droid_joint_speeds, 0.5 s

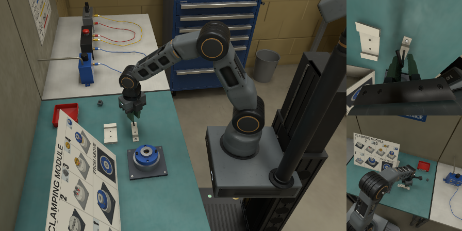R joints 14 25 106 0 50 -142, 489 -107 78, -1 0 -100, -79 -62 0, 19. Torso joints 505. Base. Camera 390 777 903, -5 -73 -68, -100 3 4

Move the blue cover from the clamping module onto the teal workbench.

[-0.53, -0.53, 0.61, -0.67, -0.54, 0.77, 0.38, 0.000, 0.000, 0.000, 0.000]
